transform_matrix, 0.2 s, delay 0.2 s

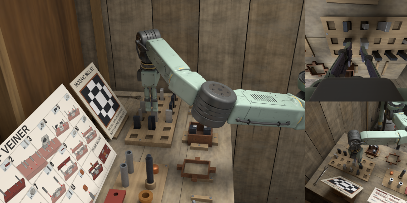R 747 -110 105, -1 0 -100, -1 -100 0, 24. Base. Camera 541 889 675, 18 -86 -48, -98 -18 -4
matrix: 1.000 -0.009 -0.010 0.747 -0.009 -1.000 -0.002 -0.110 -0.010 0.002 -1.000 0.105; gripper: 0.024
base: 0.000 0.000 0.000

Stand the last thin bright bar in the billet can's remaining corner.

matrix: 1.000 -0.008 0.003 0.800 -0.008 -1.000 -0.003 -0.137 0.003 0.003 -1.000 0.097
